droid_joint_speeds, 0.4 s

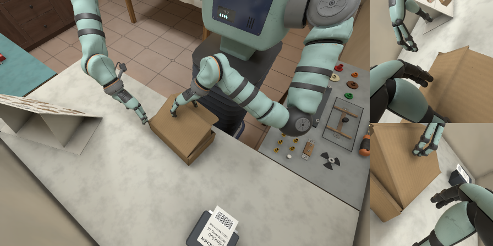R joints 96 55 -116 90 -37 35 92, 493 -145 144, 5 0 -100, 5 100 0, 81, tips 12 -9 104, 18 88 105, 3 88 105. L joints 45 26 -54 123 63 -110 85, 370 -9 144, -5 1 -100, -85 52 5, 75, tips 13 5 105, 18 -83 106, 3 -83 106. Torso joints 305. Base. Camera 660 216 684, -39 -31 -87, -59 80 -2

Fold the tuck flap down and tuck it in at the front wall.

[-0.04, -0.17, -0.02, -0.06, 0.05, -0.20, 0.17, 0.00, 0.000, 0.000, 0.000, 0.000, 0.000, 0.000, 0.000, 0.000, 0.000, 0.02, 0.02, -0.01, 0.20, -0.10, -0.10, 0.06, 0.00, 0.000, 0.025, -0.009, -0.001, -0.026, -0.009, 0.000, -0.026, -0.006, 0.000, 0.000, 0.000, 0.000]
